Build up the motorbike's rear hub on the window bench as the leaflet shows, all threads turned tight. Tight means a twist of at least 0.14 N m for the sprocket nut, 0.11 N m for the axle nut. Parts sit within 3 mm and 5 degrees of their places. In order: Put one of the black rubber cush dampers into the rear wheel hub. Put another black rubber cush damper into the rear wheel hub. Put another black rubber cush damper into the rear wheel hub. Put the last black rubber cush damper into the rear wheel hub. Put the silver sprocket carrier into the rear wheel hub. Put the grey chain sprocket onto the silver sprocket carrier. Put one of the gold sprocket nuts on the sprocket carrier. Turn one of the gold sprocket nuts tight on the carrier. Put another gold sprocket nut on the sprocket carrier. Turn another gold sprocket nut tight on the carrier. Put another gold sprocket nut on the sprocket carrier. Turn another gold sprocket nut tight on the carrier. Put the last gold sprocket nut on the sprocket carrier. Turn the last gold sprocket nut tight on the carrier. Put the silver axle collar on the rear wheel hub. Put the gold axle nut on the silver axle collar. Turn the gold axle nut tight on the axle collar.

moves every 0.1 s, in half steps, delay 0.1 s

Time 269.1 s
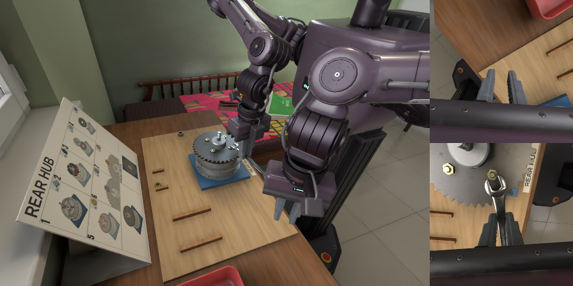C538 R520605373500600500587500550013e505512442 L533598317500600500405500530019e599510289

R504508501
R504510501498498500500
R500508502
R497506506
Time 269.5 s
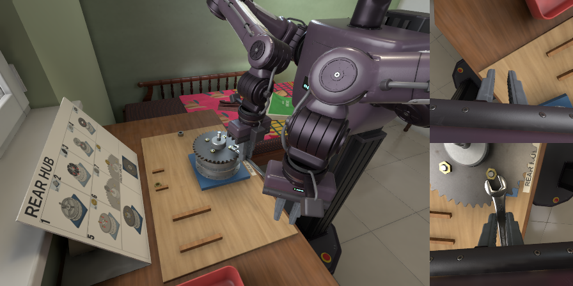C538 R520607373500600499586500551013e505513442 L533598317500600500405500530019e599510289

R495504509
R493502511
R493498511
R493498505500508500500
